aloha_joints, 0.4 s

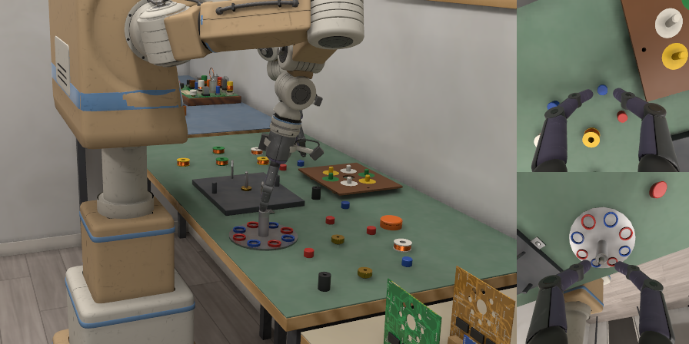R joints 106 44 -123 133 -61 4 -65, 234 -255 82, -18 11 -98, -50 -86 0, 35, tips 0 -26 146, 0 26 147. L joints 98 10 -131 67 -44 10 -132, 543 188 49, 25 -6 -97, -26 -96 0, 30, tips 0 24 146, 0 -23 147. Torso joints 558. Base. Camera -310 -1436 543, 39 87 -30, 92 -40 3
[1.704, 0.178, -2.288, 1.162, -0.772, 0.176, -2.301, 0.24, 0.000, 0.024, 0.146, 0.000, -0.023, 0.147, 1.854, 0.765, -2.153, 2.324, -1.058, 0.077, -1.141, 0.28, 0.000, -0.026, 0.146, 0.000, 0.026, 0.147, 0.558, 0.000, 0.000, 0.000]

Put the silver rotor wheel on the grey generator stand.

[1.696, 0.184, -2.274, 1.154, -0.782, 0.171, -2.316, 0.24, 0.000, 0.024, 0.146, 0.000, -0.023, 0.147, 1.853, 0.761, -2.151, 2.322, -1.058, 0.078, -1.137, 0.28, 0.000, -0.026, 0.146, 0.000, 0.026, 0.147, 0.557, 0.000, 0.000, 0.000]
